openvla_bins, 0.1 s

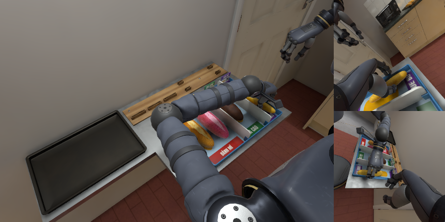R 500 -211 804, 3 66 75, -99 10 -5, 24, tips 15 27 124, 24 66 126, 7 66 125, -10 40 65, -21 39 59. L 410 -34 849, 21 53 82, -77 60 -19, 38, tips 17 -25 125, 21 -78 126, 4 -78 125, -10 -40 66, -21 -39 60. Base. Camera 672, -4 -66 -75

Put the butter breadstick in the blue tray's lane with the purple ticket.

128 128 128 128 128 128 63 128 128 128 128 128 128 128 128 128 128 128 128 128 128 128 128 128 128 128 128 128 86 128 128 128 128 128 128 128 128 128 128 128 128 128 128 128 128 128 128
